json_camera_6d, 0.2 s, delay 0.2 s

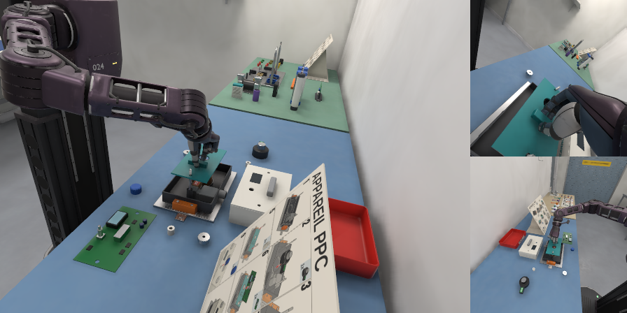R -94 11 736, -11 86 51, 26 -47 85, 9, tips 12 28 105, 20 49 106, 5 49 105, -8 34 51, -17 33 47. Base. Camera 1358, 11 -86 -50
{"arm": {"position": [-0.094, 0.011, 0.736], "rotation": [-0.961, -0.221, 0.169, 0.256, -0.468, 0.846], "gripper": 0.009, "thumb": [0.012, 0.028, 0.105], "index": [0.020, 0.049, 0.106], "middle": [0.005, 0.049, 0.105], "ring": [-0.008, 0.034, 0.051], "little": [-0.017, 0.033, 0.047]}, "base": [0.000, 0.000, 0.000]}

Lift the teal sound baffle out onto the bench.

{"arm": {"position": [-0.089, -0.022, 0.717], "rotation": [-0.961, -0.221, 0.168, 0.256, -0.469, 0.845], "gripper": 0.000, "thumb": [0.014, 0.048, 0.097], "index": [0.018, 0.038, 0.101], "middle": [0.004, 0.041, 0.101], "ring": [-0.008, 0.034, 0.048], "little": [-0.017, 0.033, 0.044]}, "base": [0.000, 0.000, 0.000]}
